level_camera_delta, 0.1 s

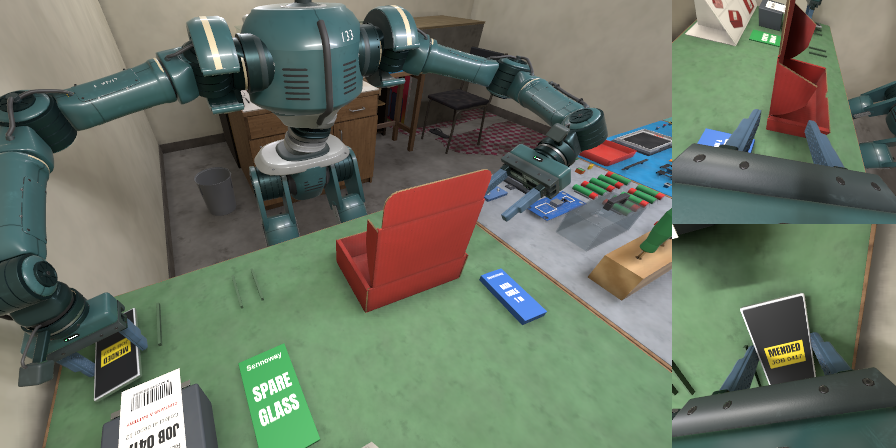R -384 502 254, 9 99 6, -86 11 -50, 72. L 307 356 482, -75 58 -32, -39 0 92, 62. Base. Camera 1330, -1 64 77, 100 1 0

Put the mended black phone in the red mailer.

R513463508495497507493 L500500500500500500500 B500500500
